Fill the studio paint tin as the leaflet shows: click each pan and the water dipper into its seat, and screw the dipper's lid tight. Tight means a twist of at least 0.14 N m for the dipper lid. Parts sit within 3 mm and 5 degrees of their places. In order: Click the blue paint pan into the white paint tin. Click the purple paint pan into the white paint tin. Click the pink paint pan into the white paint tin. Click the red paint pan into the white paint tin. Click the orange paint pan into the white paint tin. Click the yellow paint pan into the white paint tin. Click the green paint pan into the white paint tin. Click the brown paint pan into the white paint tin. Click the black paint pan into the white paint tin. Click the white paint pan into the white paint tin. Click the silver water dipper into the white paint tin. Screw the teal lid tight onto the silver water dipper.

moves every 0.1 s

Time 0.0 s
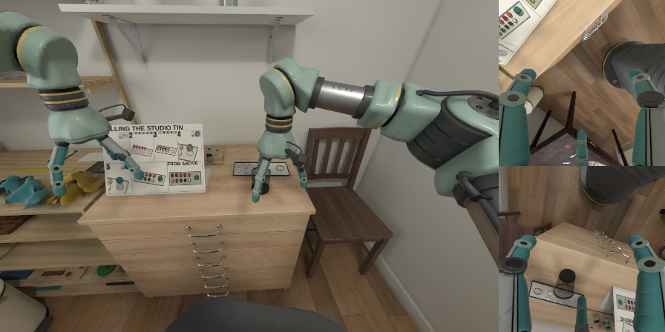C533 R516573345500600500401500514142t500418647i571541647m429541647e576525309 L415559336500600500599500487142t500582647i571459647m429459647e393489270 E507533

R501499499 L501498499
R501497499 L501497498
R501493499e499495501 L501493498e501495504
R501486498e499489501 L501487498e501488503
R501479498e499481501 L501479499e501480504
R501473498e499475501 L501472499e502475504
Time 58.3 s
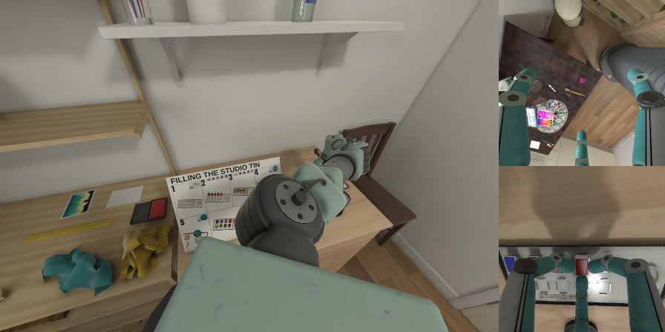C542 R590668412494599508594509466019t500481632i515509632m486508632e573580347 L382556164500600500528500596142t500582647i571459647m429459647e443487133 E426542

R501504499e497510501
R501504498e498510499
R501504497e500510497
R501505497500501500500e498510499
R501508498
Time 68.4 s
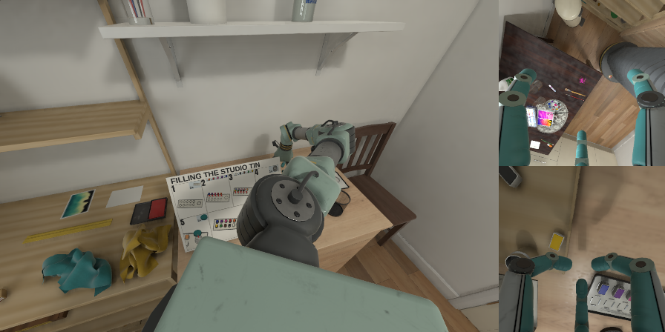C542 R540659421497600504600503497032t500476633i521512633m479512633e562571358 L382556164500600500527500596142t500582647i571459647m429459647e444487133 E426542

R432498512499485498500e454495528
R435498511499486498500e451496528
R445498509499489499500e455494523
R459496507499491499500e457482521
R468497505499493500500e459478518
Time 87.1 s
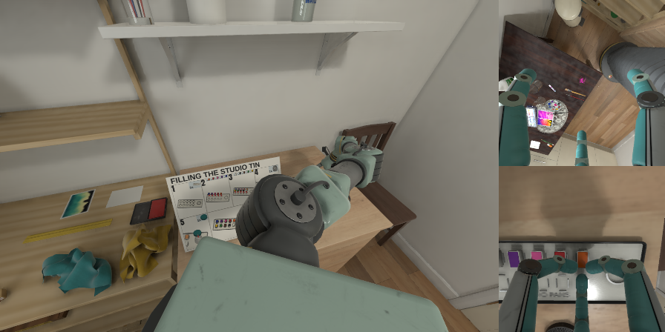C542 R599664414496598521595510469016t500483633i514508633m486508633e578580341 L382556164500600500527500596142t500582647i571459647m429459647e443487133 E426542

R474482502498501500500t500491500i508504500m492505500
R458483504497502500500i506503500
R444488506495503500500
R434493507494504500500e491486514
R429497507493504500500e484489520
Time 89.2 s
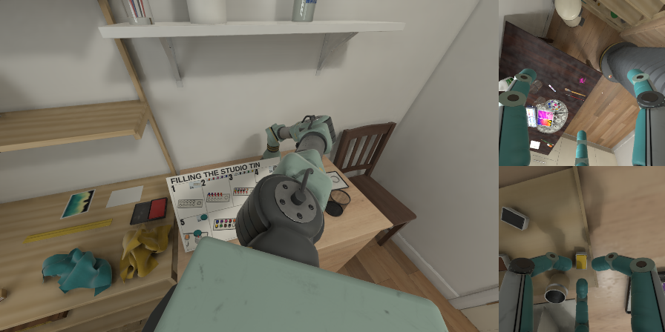C542 R529664422500600500590500456032t500476633i521512633m479512633e552570365 L382556164500600500527500596142t500582647i571459647m429459647e444487133 E426542

R501510500500500500500e502533492
R500511499500501499500e503546485
R500509499e501542487
hold
R500501498500500500500
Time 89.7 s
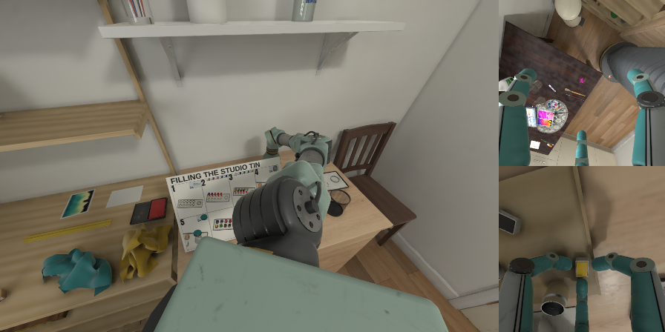C542 R529668422500600500589500455032t500476633i521512633m479512633e553584361 L382556164500600500528500596142t500582647i571459647m429459647e444487133 E426542

R500499498
hold
hold
Rt500507500i495497500m504497500
hold
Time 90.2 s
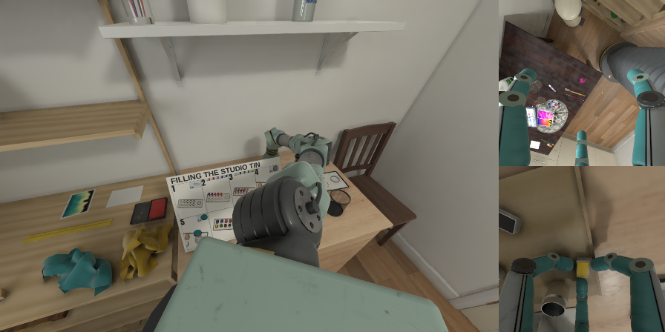C542 R529669422500600500589500455027t500479633i519511633m481511633e553584361 L382556164500600500527500596142t500582647i571459647m429459647e444487133 E426542

Ri495497500m504497500
R501498499t500504500i495497500m505498500
Rt500499500i499500500m502499500
Rt500501498i496498497m503498498
Rt500504496i493495494m506496495
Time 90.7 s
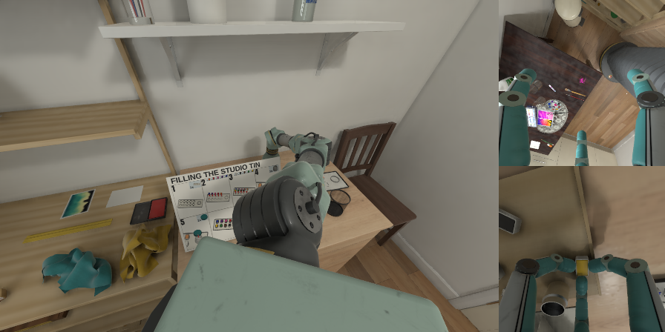C542 R529668422500600500589500455020t500481633i516510633m485509632e553584361 L382556164500600500527500596142t500582647i571459647m429459647e444487133 E426542

Rt500507495i491494493m508496494
hold
Rm506497496
R501496499i492493494
R501492499m506497497
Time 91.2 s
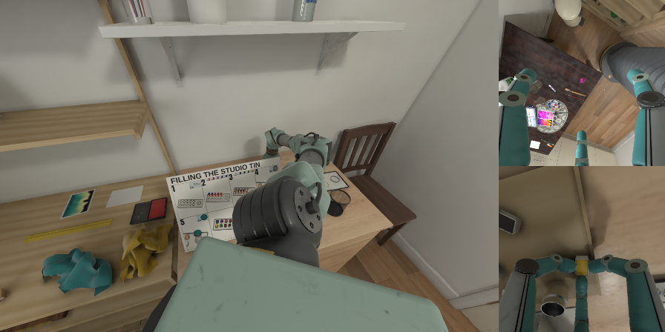C542 R529668422500600500589500455019t500482633i515510633m485508631e553584361 L382556164500600500528500596142t500582647i571459647m429459647e444487133 E426542

R501486499
R500480499
R500479499
hold
Ri492492494
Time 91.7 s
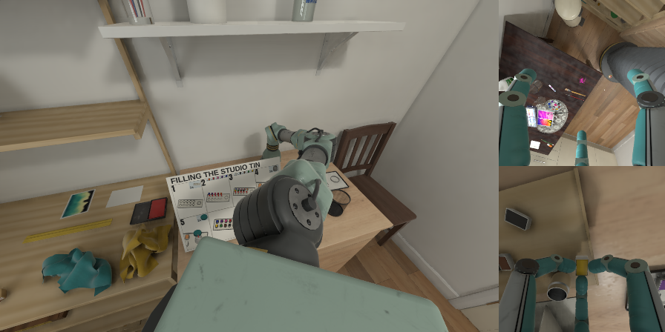C542 R529662422500600500589500455019t500482633i515510633m486508632e555580361 L382556164500600500527500596142t500582647i571459647m429459647e444487133 E426542

hold
hold
R505495496
R511492491500499500500i493491493m505497497
R524490481500497500500
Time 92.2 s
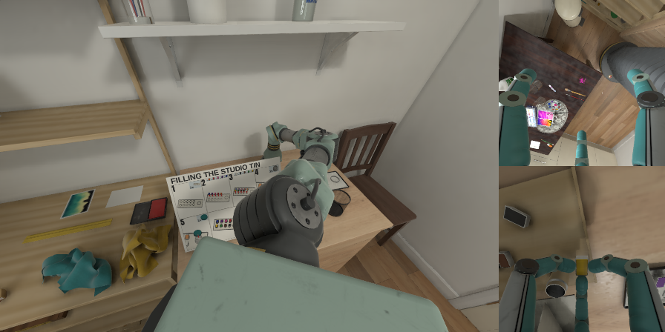C542 R531661421500600500590500456019t500481633i516509633m486508631e557580360 L382556164500600500527500596142t500582647i571459647m429459647e444487132 E426542

R535490473501495499500e538498473
R547493464501494499500
R554495460501493499500
R558497458500492499500
R557499458500492499500e542493456
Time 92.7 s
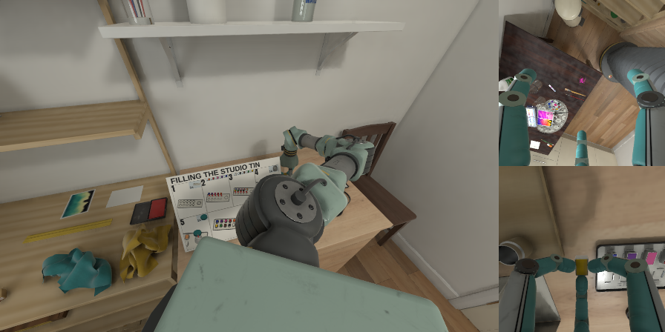C542 R550659406501600501593499464019t500481633i516509633m486508631e574578347 L382556164500600500527500596142t500582647i571459647m429459647e444487133 E426542

R552505461500492499500e535498458
R544511467501494499500i493491493m504497498
R532517476500496499500
R520520484
R511516491
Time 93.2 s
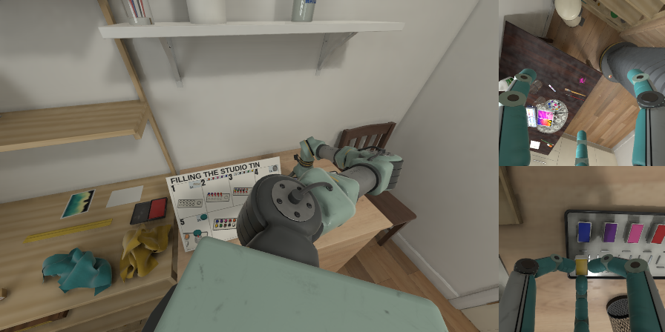C542 R564665395503600501596498471019t500481633i516509633m486508632e584578334 L382556164500600500528500596142t500582647i571459647m429459647e443487133 E426542

R505510496
R502504498
hold
hold
Ri493490493m503497498
hold
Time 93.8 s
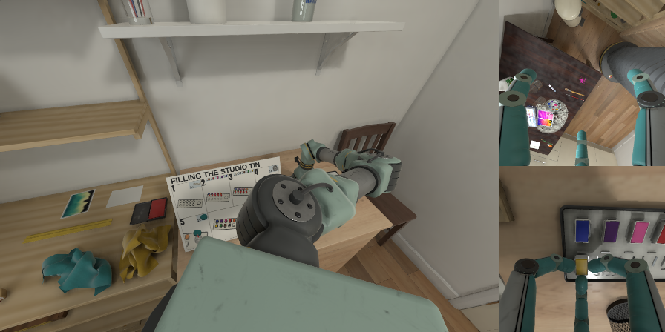C542 R565667395503600501596498471019t500481633i516509633m486508632e584580333 L382556164500600500527500596142t500582647i571459647m429459647e444487133 E426542

hold
R501500499500501500500
R501501499500503500500
R501503499
R501504499
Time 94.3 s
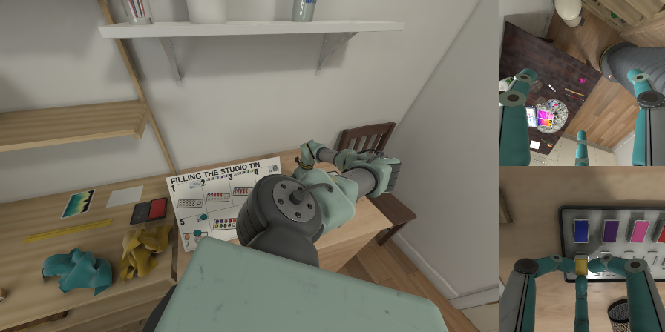C542 R565668395503600501595498469019t500481633i516509633m486507632e584580333 L382556164500600500528500596142t500582647i571459647m429459647e444487133 E426542

R501504498
R501504497
R501506497m501498499
R501509497
R501510498
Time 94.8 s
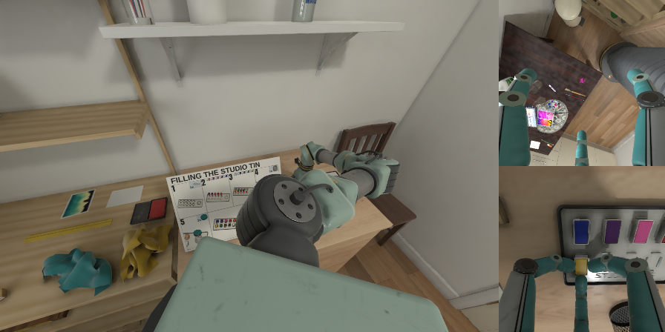C542 R565669395503600502595498468019t500481632i516509632m486507631e583582333 L382556164500600500527500596142t500582647i571459647m429459647e444487133 E426542

hold
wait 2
Rt500508496i492491495m500499502
hold
R501503499t500506497i494493496m498500502
R501499499t500505498i495494497e500502499
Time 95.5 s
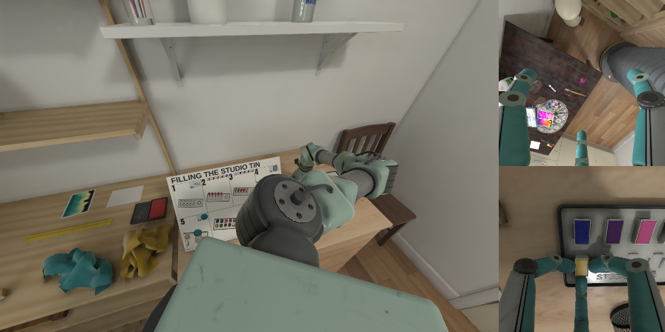C542 R565670395503600502595498468019t500481631i516509632m486507631e583582334 L382556164500600500527500596142t500582647i571459647m429459647e444487134 E426542

R501494500t500503499i496495498m498501502
R501490500i497496498
R501487500t500502499i497497499m501501499
R501485499
R501488498t500502499i498499499
